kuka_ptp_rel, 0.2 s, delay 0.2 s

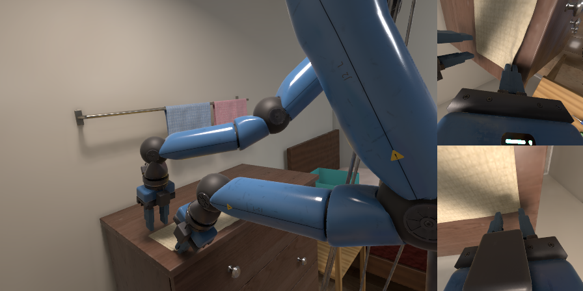R joints -48 43 43 -10 -77 -130, 522 223 230, 23 0 -97, 1 100 0, 36. L joints 7 -31 121 6 -51 82, 386 235 211, 64 0 -77, -77 0 -64, 2. Torso joints 844. Base. Camera -98 546 558, 70 -69 -18, -71 -70 -10

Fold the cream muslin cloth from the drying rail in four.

R: PTP_REL {A1 -0.01, A2 0.12, A3 -0.26, A4 -0.01, A5 0.12, A6 0.03}
L: PTP_REL {A1 0.09, A2 0.04, A3 -0.04, A4 0.09, A5 -0.02, A6 -0.11}
L: GRIP(0.0)
